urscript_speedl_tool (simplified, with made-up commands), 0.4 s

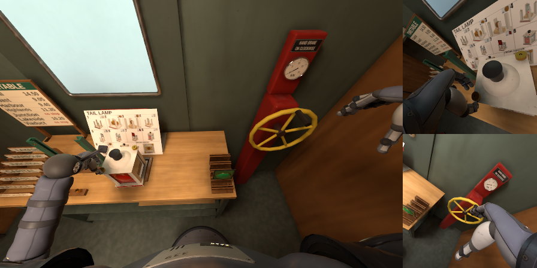R 387 238 221, 0 100 0, -5 0 100, 96, tips 15 -12 123, 21 106 124, 4 106 125, -13 107 122, -28 104 102. L -459 552 272, 0 100 0, 63 1 -78, 38, tips 15 -20 124, 24 -73 126, 6 -73 125, -10 -40 66, -21 -39 60. Base. Camera 770, 0 76 65, 100 0 0

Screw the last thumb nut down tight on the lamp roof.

right: speedl(in_tool([0.000, 0.000, 0.000, 0.00, 0.00, 0.00]), a=5)
right: rq_move(0)
right: set_thumb([0.000, 0.000, 0.000])
right: set_index([0.000, 0.000, 0.000])
right: set_middle([0.000, 0.000, 0.000])
right: set_ring([0.000, 0.000, 0.000])
right: set_little([0.000, 0.000, 0.000])
left: speedl(in_tool([-0.002, 0.000, 0.051, 0.00, 0.00, 0.00]), a=5)
left: rq_move(153)
left: set_thumb([0.000, 0.000, 0.000])
left: set_index([0.000, 0.000, 0.000])
left: set_middle([0.000, 0.000, 0.000])
left: set_ring([0.000, 0.000, 0.000])
left: set_little([0.000, 0.000, 0.000])
set_base([0.000, 0.000, 0.000])
